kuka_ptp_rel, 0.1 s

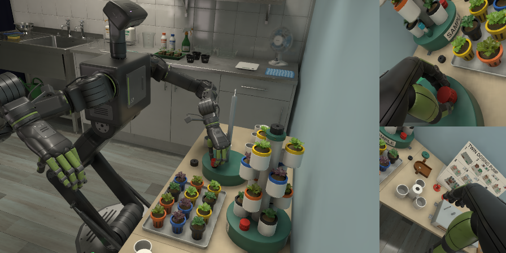R joints 109 124 -70 107 100 -92 -16, 203 -581 315, 0 -2 -100, 100 -1 0, 96, tips 15 -12 123, 21 106 124, 4 106 125, -13 107 122, -28 104 102. L joints 65 25 -78 106 45 -67 39, 463 -29 91, 1 1 -100, -75 66 -1, 23, tips 15 -27 124, 24 -65 125, 6 -65 125, -10 -43 56, -22 -42 51. Torso joints 381. Base. Camera 649 -1027 734, -26 86 -44, 95 32 6

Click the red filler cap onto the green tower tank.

L: PTP_REL {A1 -0.29, A2 0.02, A3 -0.14, A4 -0.11, A5 -0.31, A6 0.26, A7 0.00}
L: GRIP(8.3)
